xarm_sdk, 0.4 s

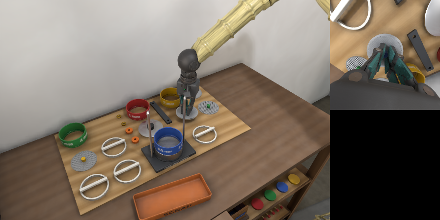R 732 -250 59, 0 0 -100, 100 7 0, 11. Base. Camera 424 496 748, 37 -66 -65, -88 -47 -3
arm.set_servo_cartesian([731.6, -250.4, 58.8, 179.8, -0.2, 93.8])
arm.set_gripper_position(80)
base.move(0.0, 0.0, 0.0)

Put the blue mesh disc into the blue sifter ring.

arm.set_servo_cartesian([730.0, -237.3, 155.7, 179.9, -0.1, 93.8])
arm.set_gripper_position(2)
base.move(0.2, 0.0, 0.0)
